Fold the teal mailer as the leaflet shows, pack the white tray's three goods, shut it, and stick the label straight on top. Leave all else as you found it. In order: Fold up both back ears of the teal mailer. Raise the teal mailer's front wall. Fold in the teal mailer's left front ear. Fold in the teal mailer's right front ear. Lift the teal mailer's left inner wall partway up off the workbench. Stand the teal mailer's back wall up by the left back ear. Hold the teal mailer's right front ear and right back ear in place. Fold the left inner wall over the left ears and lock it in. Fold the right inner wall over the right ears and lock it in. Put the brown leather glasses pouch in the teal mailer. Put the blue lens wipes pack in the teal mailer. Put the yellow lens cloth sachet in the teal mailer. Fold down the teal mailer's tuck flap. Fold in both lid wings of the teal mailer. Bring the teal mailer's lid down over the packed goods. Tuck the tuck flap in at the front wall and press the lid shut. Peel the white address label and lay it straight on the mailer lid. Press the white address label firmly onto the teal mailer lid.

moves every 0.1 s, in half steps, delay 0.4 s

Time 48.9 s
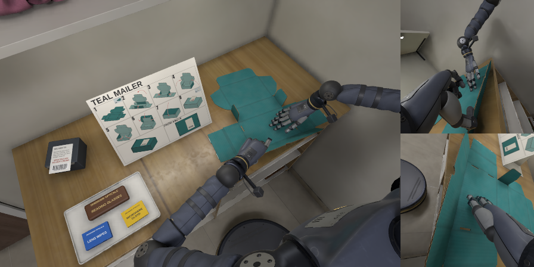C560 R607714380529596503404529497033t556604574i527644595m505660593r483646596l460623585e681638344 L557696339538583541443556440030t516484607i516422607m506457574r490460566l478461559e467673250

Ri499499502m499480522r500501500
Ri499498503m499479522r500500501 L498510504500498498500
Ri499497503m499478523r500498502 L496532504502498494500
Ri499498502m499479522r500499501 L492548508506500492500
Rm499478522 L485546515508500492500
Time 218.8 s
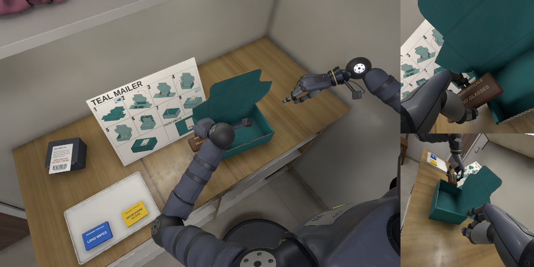C560 R595680387473596500404473501009t518548622i523599626m506546623r490541559l479541554e686651334 L510690353499600500543500410053t515486625i524419625m506419626r490458556l478458551e478675270

L570500540502502500500
Rt498497501 L533500518
L506500502
hold
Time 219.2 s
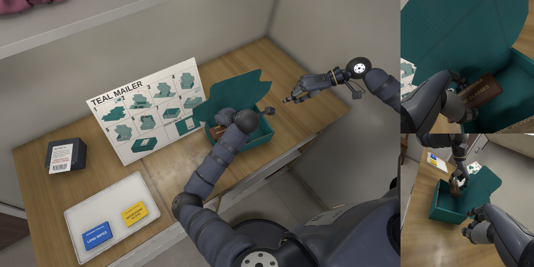C560 R595680387473596500404473501009t518548622i523599626m506546623r490541560l478540554e686651334 L530691365500600500540500409052t516486624i524418625m506419626r490457556l478458551e492675285

Lt499488498
hold
hold
hold
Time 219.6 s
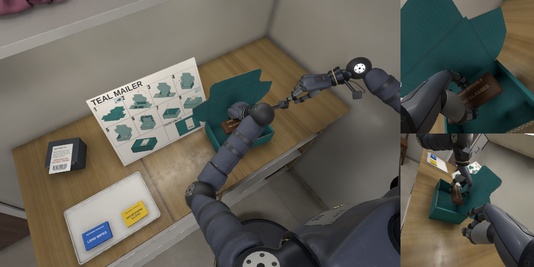C560 R595680387472596500404472501010t518548622i523599626m506546623r490541560l478540554e686651334 L539691370499600500540500408052t516486624i524418625m506419626r490457556l478458551e499674291

hold
hold
hold
hold
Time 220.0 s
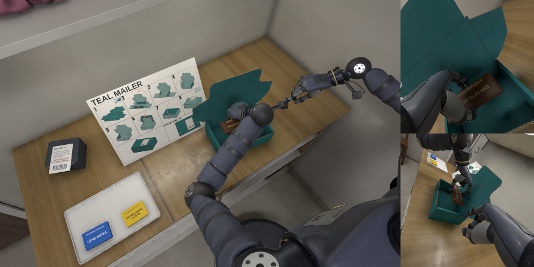C560 R595680387472596500404472501010t518548622i523599626m506546623r490541560l478540554e686651334 L539691370500600500540500408053t515486624i524418625m506419626r490457556l478458551e499674291

hold
hold
hold
hold
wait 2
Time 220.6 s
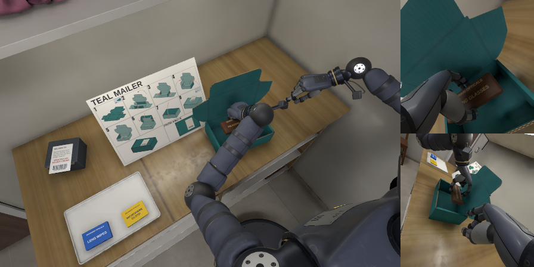C560 R595680387472596500404472501010t518548622i523599626m506546623r490541560l478540554e686651334 L539691370500600500540500408053t515486624i524418625m506419626r490457556l478458551e499674291

hold
hold
hold
hold
Rt499497500
hold
hold
Rt498497501
hold
hold
hold
Rt498498501
hold
hold
hold
hold
Rt497498501
hold
hold
hold
hold
Rt498498501
hold
hold
hold
hold
hold
hold
hold
Rm500502501
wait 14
L500532500
L502566500t501487499m499507498
L500582500
L500578500e499520476
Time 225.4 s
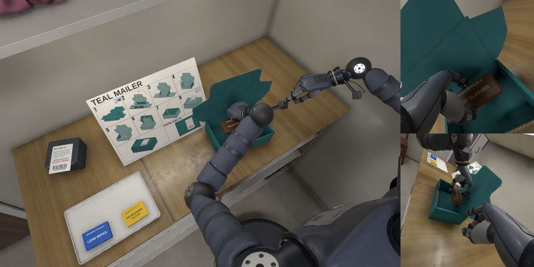C560 R595680387472596500404472501010t518548623i523600626m505547623r490541560l478540554e686651334 L539691370500600500540500408053t515486624i524418625m506419626r490457556l478458551e499674291

L500562500
L500542498
L500520500
hold
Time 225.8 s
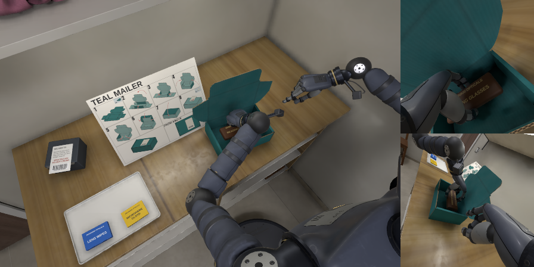C560 R595680387472596500404472501010t518548623i523600626m505547623r490541560l478540554e686651334 L539704370500600500540500408052t516486624i524418625m506419625r490457556l478458551e500678287

L502500500
hold
L500500498
hold
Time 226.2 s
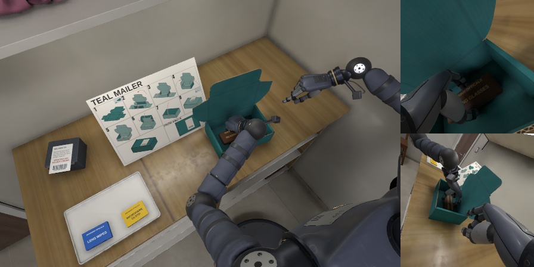C560 R595680387472596500404472501010t518548623i523600626m505547623r490541560l478540554e686651334 L539712370500600500540500408052t516486624i524418625m506419625r490457556l478458551e500680284

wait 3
L500498500t500490499i500505500m500505499
Lt500496500i500502500m500502500
L500496500t500501500i500499500m500499500
L500490500t500502500i500498500m500498500
L500458500t500503500i500497500m500497500
L500422500t500503500i500496500m500496500
L498402500t500508500i500493500m500493500r500500503l500501501
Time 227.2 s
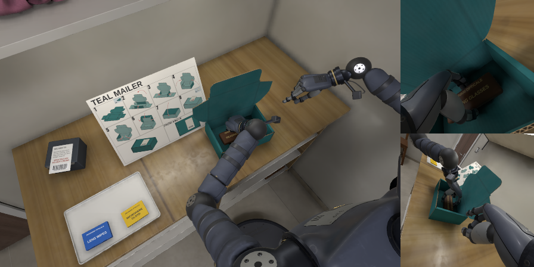C560 R595680387472596500404472501010t518548623i523600626m505547623r490541560l478540554e686651334 L539712370500600500540500408054t516487624i524418626m506418625r490457556l478458551e500680284

L494404494t500507500i500495500m500495500r500500504l501502505e490466532
L473428479t500505500r500501504l500502504e465470512
L448456461r500502506e437474487
L429482444498498500500r500501504l500501505e424488460
